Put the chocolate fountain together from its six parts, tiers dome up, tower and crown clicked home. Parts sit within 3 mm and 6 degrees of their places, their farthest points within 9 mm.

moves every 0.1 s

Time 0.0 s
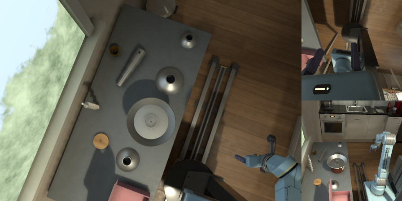C585 R615723209494600507600506501072e582633144

hold
R500502500
R500508500e500508500
R500516500e500517500
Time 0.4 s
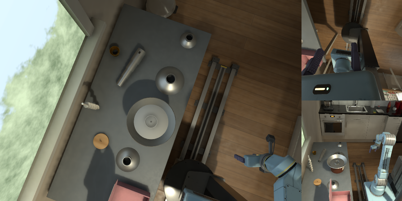C585 R615725209494600507600506501072e582634144

R500522500e500522501
R500527500e501522502
R500525500e501521502
R500520500e500520500
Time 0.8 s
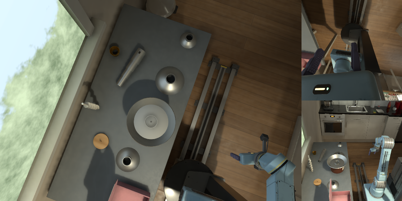C585 R615736209494600507600506501072e582643145

R500519500e500520499
R500520500e500521500
R500521500e500521500
R500519500e500521499
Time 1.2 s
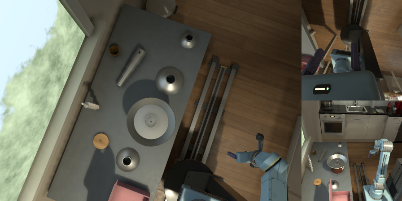C585 R615745209494600507600506501072e582652145

R500515500e499520497
R500507500e498512497
hold
hold
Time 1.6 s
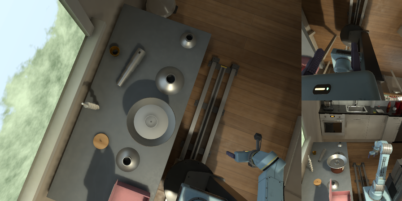C585 R615748209494600507600506501072e582658144

hold
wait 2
B500497500
B500491500
B500483500
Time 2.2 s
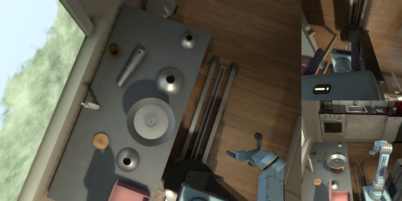C585 R615748210494600507600506501072e582658145

B500475500
B500468500
B500462500
B499456500
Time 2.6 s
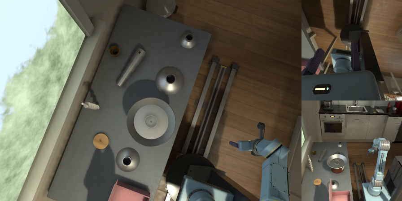C585 R620748223494600507600506501072e587658158

B499449501
B500445501
B500440500
B500436500
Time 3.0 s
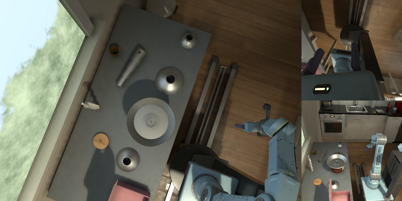C585 R628748245494600507600506501072e595658180

B500434500
B499433500
B499432500
B500432501
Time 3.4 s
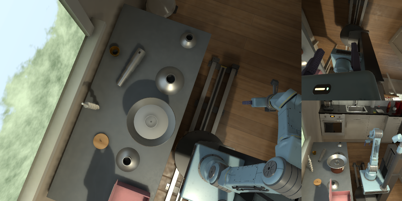C585 R638748273494600507600506501072e605658208

B500431501
B499434500
B499436500
B500439500
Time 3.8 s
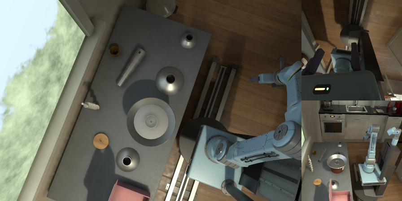C585 R648748301494600507600506502072e615658235

B500442501
B499448501
B499454500
B500458500
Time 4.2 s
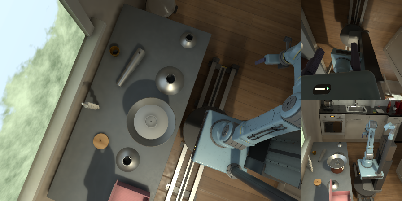C585 R656748323494600507600506502072e623658257

B500465500
B499473500
B500480500
B500487500
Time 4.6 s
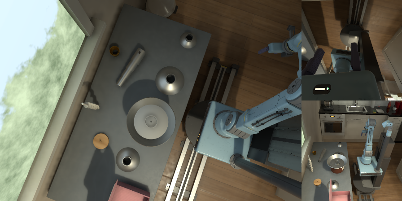C585 R660748335494600507600506502072e627658269

hold
hold
hold
R500500500
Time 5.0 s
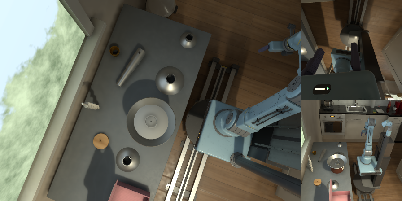C585 R661748336494600507600506502072e628658270

hold
hold
R492500499500497499500
R481501499500493497500
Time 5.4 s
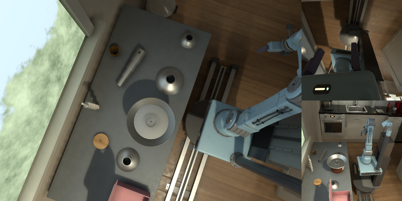C585 R660748336494600507600506503072e627658270

R468501498500488495500
R459501498500485493500
R454501497501484493500
R450502497501483493500
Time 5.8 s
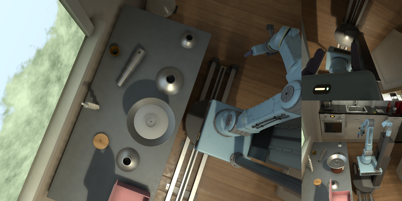C585 R640749335503600507596495527072e621656265

R449502497501482492500
R449502498500482492500
R448501498500483493500
R447502497500483493500
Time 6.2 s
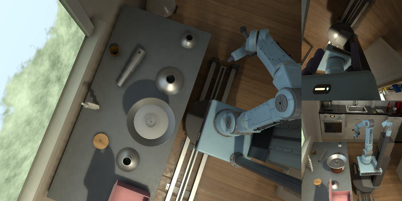C585 R617749335513599510584484551072e616655261

R447503497501482493500
R448503498501482493500
R448503498500483493500
R446504498500483492500
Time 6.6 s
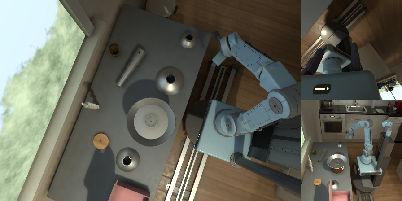C585 R597750334520597514568476569072e611655263

R446504499500483493500e487505518
R447505498500483493500
R448505498501482493500
R446505498501482493500
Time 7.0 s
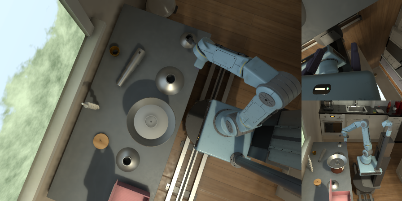C585 R570753333527594522541468586072e603658271

R448505498501483493500
R448506499500483492500
R448505498500482492500
R449505498501482493500e471515518
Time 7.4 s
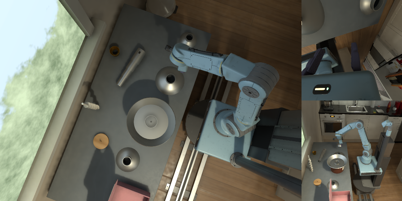C585 R548755333531590530513465593072e591663280

R449505498501482493500e470516517
R450505499500483493500e467518514
R448505498500483493500e465519510
R448505498501482493500e464521508
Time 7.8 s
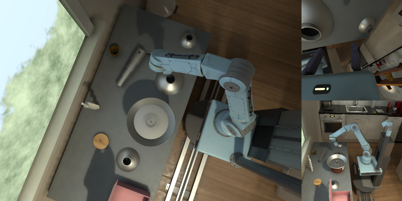C585 R525757332532587538485465592072e577671286

R451505498501482493500
R451505498501483493500
R449505498501483493500
R450506498501483493500
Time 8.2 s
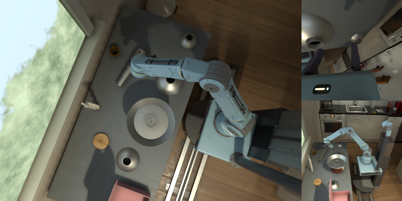C585 R506759332530583546461466586072e561681287

R450507498501482492500
R451507499500482492500e466530498
R451508499500482493500e467532497
R452511499501483493500e467535494
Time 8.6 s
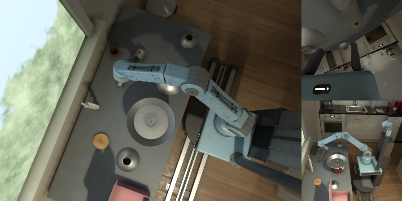C585 R484762331526580554436473572072e545694286

R454516499501484493500
R458519501501485494500
R472520502501489496500
R486519502500493498500
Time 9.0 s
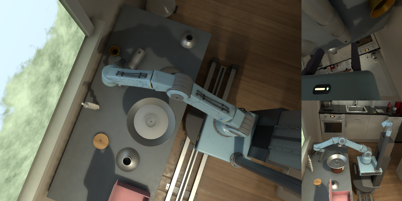C585 R466771332521577560419479555072e533710283

R495511502
hold
R500500500
hold
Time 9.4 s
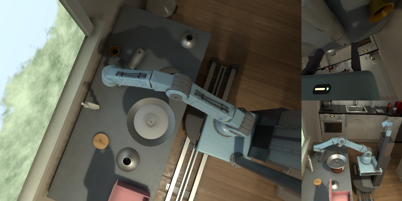C585 R465773332521577560418480554072e532712283

hold
hold
R506505501
R512511503501500500500
R513516506
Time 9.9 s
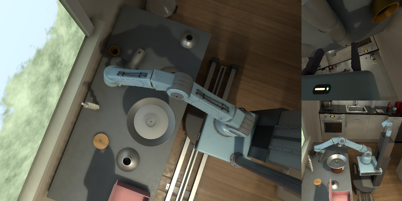C585 R467774332521577560418479554072e533711284

R509521507
R505523507
R502521506
R501518505
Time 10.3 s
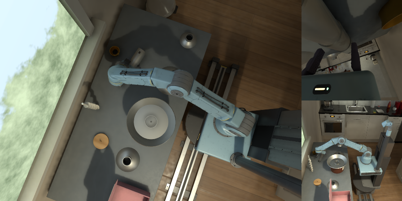C585 R470784335520576561418479554072e533713287

R501517505
R500512503
R500508502
hold
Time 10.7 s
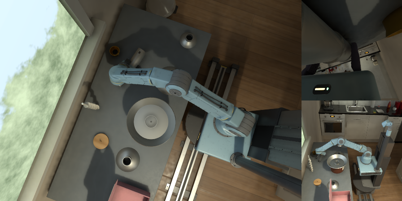C585 R471789337520576561418479554072e532716288

hold
hold
R501500500500500500460
R501500500500500500460
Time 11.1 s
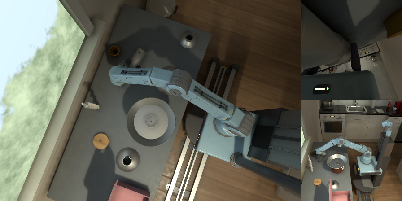C585 R471790337520576561418479554065e532716288

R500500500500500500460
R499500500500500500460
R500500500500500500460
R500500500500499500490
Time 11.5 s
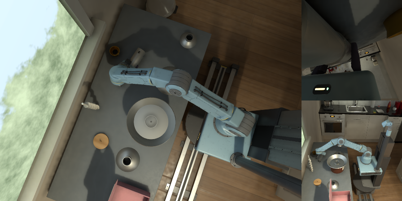C585 R471790337521577561418479554049e532716288

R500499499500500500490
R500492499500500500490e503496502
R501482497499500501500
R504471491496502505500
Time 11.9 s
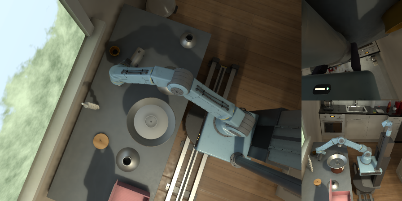C585 R471785336519578560419478554050e534714289

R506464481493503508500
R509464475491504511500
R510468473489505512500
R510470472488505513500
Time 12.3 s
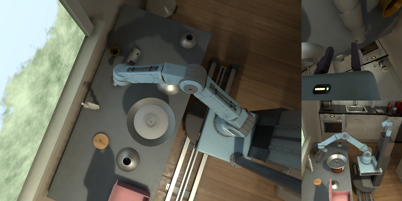C585 R474772327510586550425474561045e544698289

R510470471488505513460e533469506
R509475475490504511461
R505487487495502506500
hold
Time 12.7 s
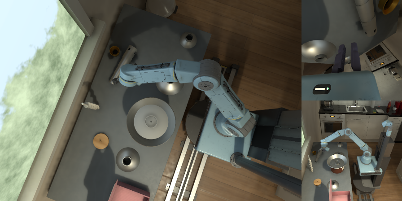C585 R478762317498593538433471568008e555687290

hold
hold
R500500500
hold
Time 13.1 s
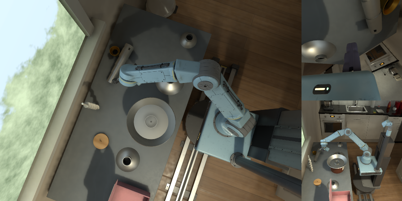C585 R478762317499593538433471568000e555688290

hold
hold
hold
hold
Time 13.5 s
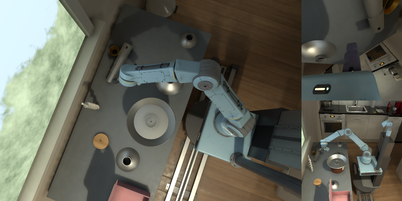C585 R478762317499593538433471568000e555688290

hold
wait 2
R493502503501498500540
R485504508502496499540
R476508513502493498540
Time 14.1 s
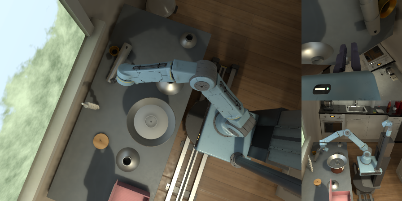C585 R473763319498592539430471565019e552690290

R469509517503491498540
R463511520504489497532
R461512522504488496500
R466515522504489497500
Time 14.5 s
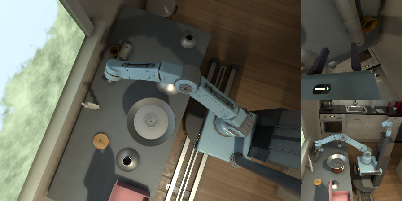C585 R458768328496590543419472551058e540705290

R473517520504491498500
R483517516503494499500
R491514510501497500500
R497508505
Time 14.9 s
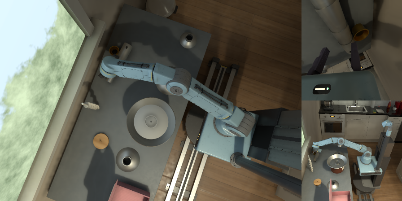C585 R451775334494589545415472544058e533718290

hold
hold
hold
R500506503
R499512506
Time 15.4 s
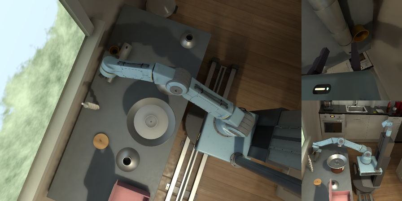C585 R451776335494589546415472544058e532719290

R498517508
R498517508e498515506
R499517508e498514507
R499517507e498513505
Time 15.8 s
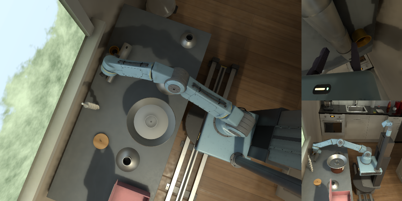C585 R451783338494589546415472544058e531725293

R499515506
R499514506
R500510504
R500507502
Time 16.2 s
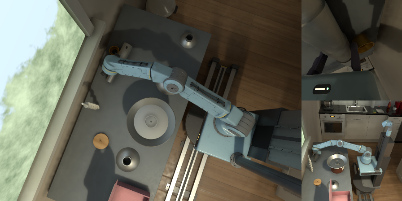C585 R450789340494589546415472544058e530729294

hold
R500501501
hold
hold
R500500500501500500460
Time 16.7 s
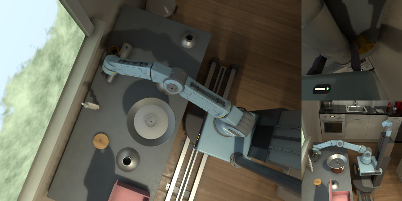C585 R450790341494589546415472544058e530730294

R500500500501500500460
R500500500500500500460
R500500500500500500490
R500500500500500500490
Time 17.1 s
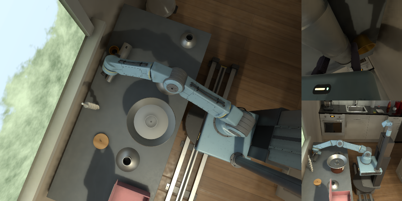C585 R450790341494588546415471544049e530729294

R500500500500500500490
hold
hold
R504494498
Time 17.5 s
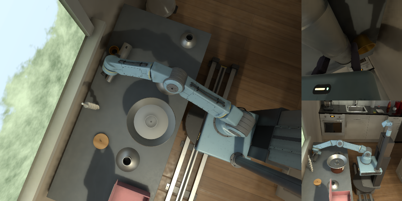C585 R451790341494588546415471544049e530729294

R508487495499500500500
R512478490497500502500
R515473483495500503500
R518468475491501506500
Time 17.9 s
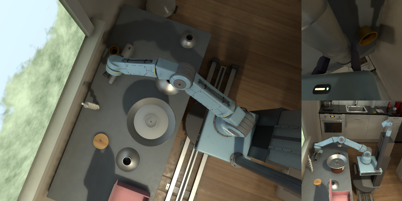C585 R455782336491590543416471545049e537717296

R518467469487502508500
R517468468485502510500e535463514
R516471468485502510500
R516471468484502510500
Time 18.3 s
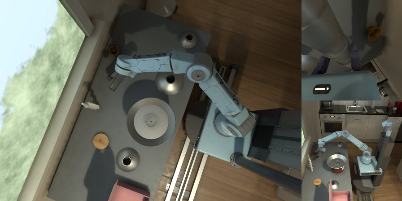C585 R463768321477595521423469555049e551700301

R514471468484502510500
R514470469484502510500
R514469470485502510500
R515466469485502510500e534483509
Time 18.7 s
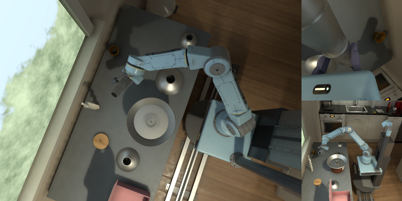C585 R469755308462593501430471565049e566689304

R515465469485502510500
R515464470484502510500
R516462469484502510500
R517463469485502511500e534489507
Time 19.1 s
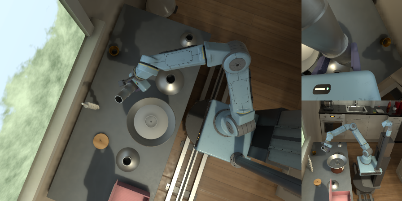C585 R476740294448584482436476573049e581683307

R518466467485502511500
R518472466484502511500
R518477464484502511500
R519483464484502511500
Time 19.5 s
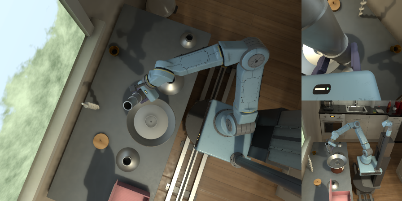C585 R484729279435568467442483580049e594679309

R519488463485502511500
R519492463485502510500
R519496464485502510500
R517501467486502510500
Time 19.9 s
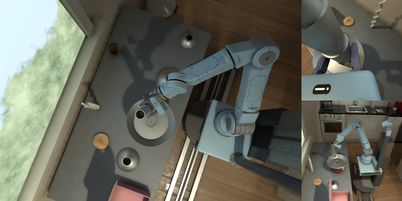C585 R492727263424549457447492585049e603679311

R515505471487502509500
R513510475489501507500
R511513480491501506500
R507515486495501504500
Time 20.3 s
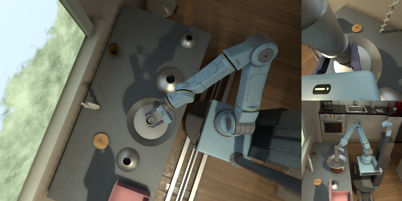C585 R497732252418534453450499586049e603682314

R504515493497500502500
R502509498
hold
R500499499
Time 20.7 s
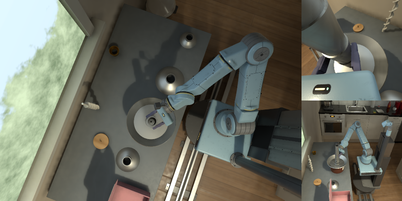C585 R497735251418532452449500586049e601684315

hold
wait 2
R499503500
R498508501501500499500
R498510501
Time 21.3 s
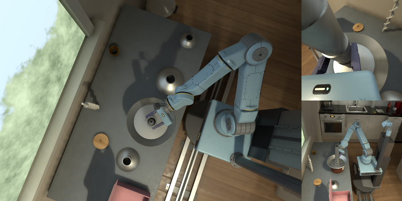C585 R497737251418533452449499586049e600684315

R500508500
R501509500
R501510500
R500509500500500500500
